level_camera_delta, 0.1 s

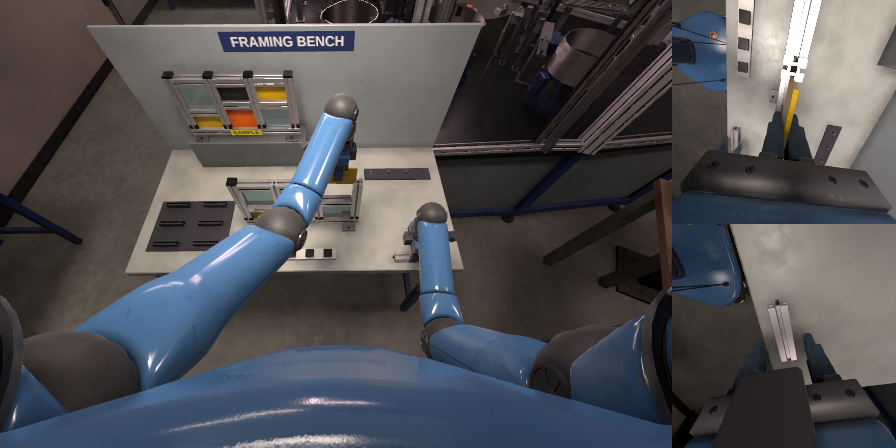R 255 849 388, 0 100 0, -3 0 100, 54. L 5 641 542, -3 100 -1, -1 1 100, 8. Base. Camera 909, 0 86 50, 100 0 0

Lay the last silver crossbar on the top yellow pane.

R500500500 L498507500500500496492 B500500500
